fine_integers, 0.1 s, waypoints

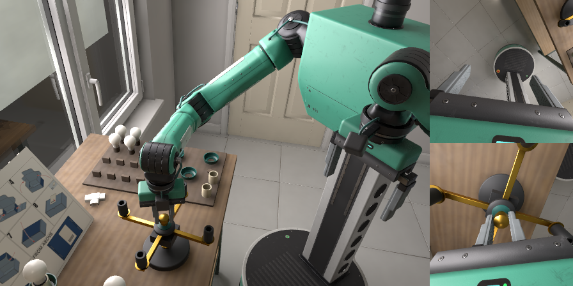R 623 -96 143, 0 0 -100, -92 40 0, 27. L 411 254 443, 0 0 -100, 0 -100 0, 110. Base. Camera 850 454 840, -45 -66 -60, -84 54 4
62325,-9624,14343,17139,-26287,20,2659,41070,25392,44293,-31416,-10,26,11000,0,0,0

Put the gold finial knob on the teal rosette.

62246,-9599,14058,17167,-26236,10,1677,41085,25332,44293,-31407,-9,16,11000,12,-12,-1
